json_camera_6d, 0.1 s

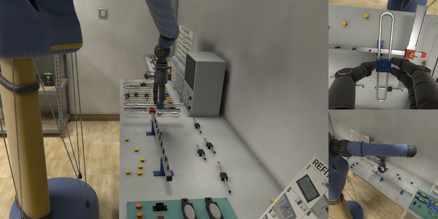R -23 -31 1487, -5 93 35, -17 -35 92, 34, tips 0 -28 176, 15 29 178, -15 29 178. Base. Camera 676, 6 -93 -37
{"arm": {"position": [-0.023, -0.031, 1.487], "rotation": [-0.984, 0.010, -0.176, -0.168, -0.355, 0.920], "gripper": 0.034, "thumb": [0.000, -0.028, 0.176], "index": [0.015, 0.029, 0.178], "middle": [-0.015, 0.029, 0.178]}, "base": [0.000, 0.000, 0.000]}

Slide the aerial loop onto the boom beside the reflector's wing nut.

{"arm": {"position": [-0.044, -0.018, 1.512], "rotation": [-0.988, -0.009, -0.157, -0.143, -0.355, 0.924], "gripper": 0.019, "thumb": [0.000, -0.004, 0.166], "index": [0.015, 0.008, 0.171], "middle": [-0.015, 0.008, 0.171]}, "base": [0.000, 0.000, 0.000]}
